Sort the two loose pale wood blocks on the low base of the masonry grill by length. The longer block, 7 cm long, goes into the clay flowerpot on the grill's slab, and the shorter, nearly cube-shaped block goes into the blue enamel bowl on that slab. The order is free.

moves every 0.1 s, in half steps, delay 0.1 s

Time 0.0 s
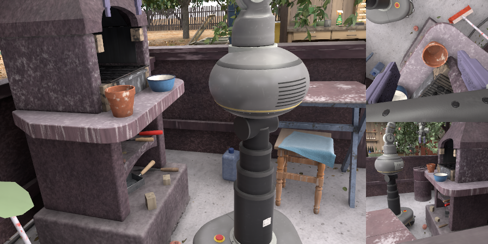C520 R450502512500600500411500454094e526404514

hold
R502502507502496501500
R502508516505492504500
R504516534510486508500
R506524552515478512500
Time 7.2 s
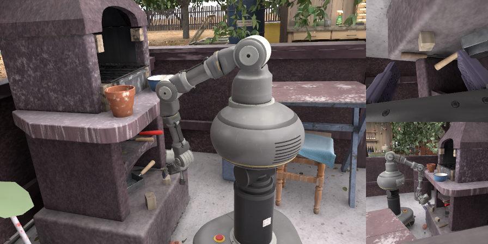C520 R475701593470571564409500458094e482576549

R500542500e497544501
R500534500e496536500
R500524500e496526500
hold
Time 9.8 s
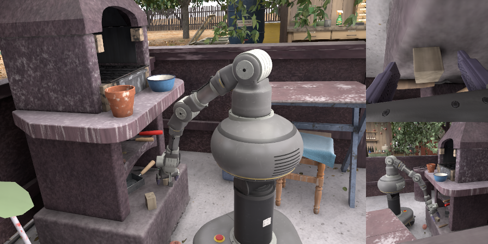C520 R464726619482582555405500469094e498601560

hold
R500500500500500500460
R500500500500500500460
R500500500500500500460
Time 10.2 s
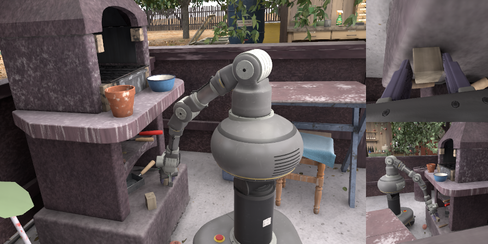C520 R463726619482582554405500469041e498602560

R501498498500500500490
R503492499500500500490
R502476501500500500490
R506452500
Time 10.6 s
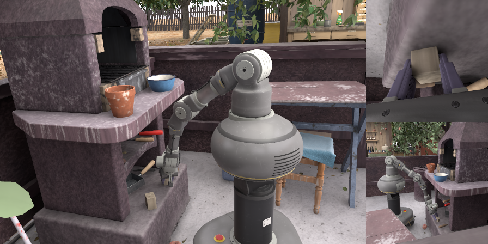C520 R464726619482582555405500469039e498601560

R515422499502500501500
R529398496504498501500
R546382492504498501500
R560376489506496502500
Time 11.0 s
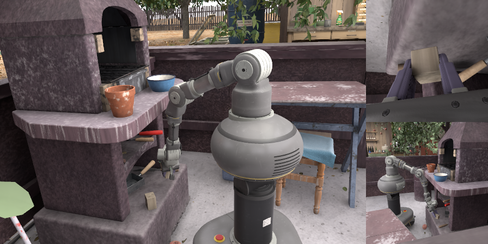C520 R466715619481581556405500468039e494587567

R573376487507496503500
R582378487508494501500
R586382488510494502500
R586382488510492502500
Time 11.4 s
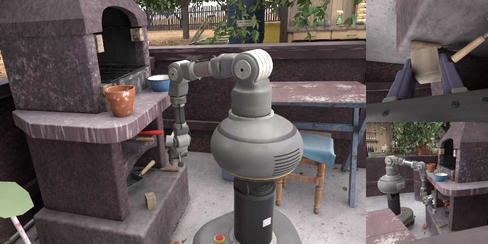C520 R479692617478578558406500465039e494564578

R583380491509492504500
R576374493509492504500
R564368495507492503500
R553364497507492503500
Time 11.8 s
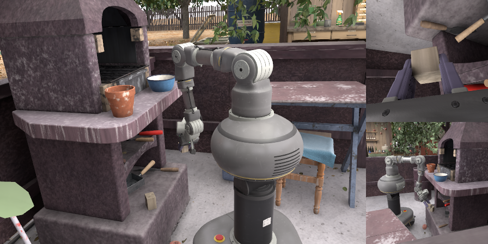C520 R492671615473574561408500460039e499546583

R539360500506492502500
R529358503506492502500
R519354505504492501500
R512354507504494501500
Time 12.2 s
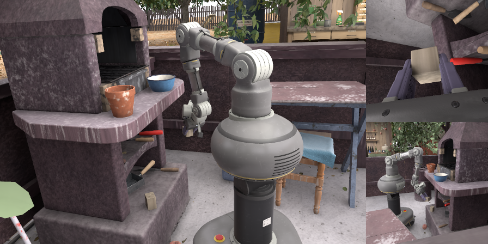C520 R498648614469572562410499456039e505525583

R508352507504494501500
R506352507
R507352505502496501500
R507354505
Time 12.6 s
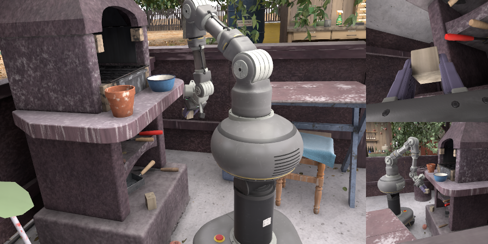C520 R500623615466571562412499453039e514500576

R507354503502498501500
R509354504
R507354505504498501500
R502356507502498501500
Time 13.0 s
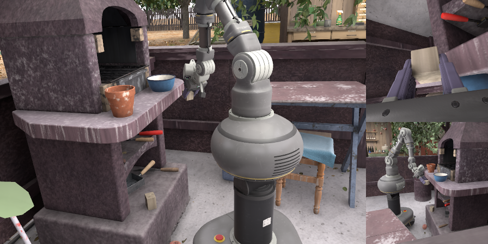C520 R501598616465570562412499452039e527478559

R491360514
R476372519498496499500
R456398526497494497500
R437428536495492496500
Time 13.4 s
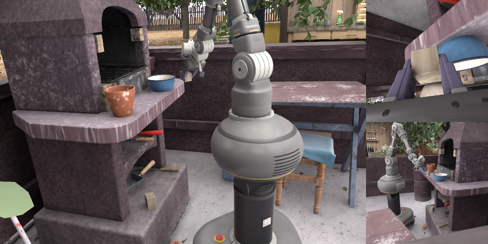C520 R499576618464570561413499450039e540465541

R417464543491490495500
R413488544490490494500
R424506537490490494500
R445510526
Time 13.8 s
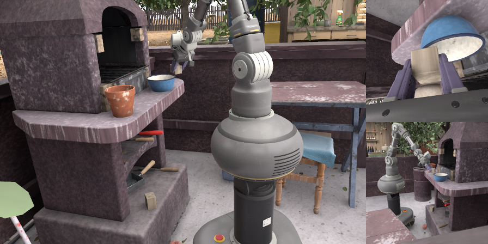C520 R486569625464575556416500446039e540465541

R470508512496496499500
R488504504
hold
hold
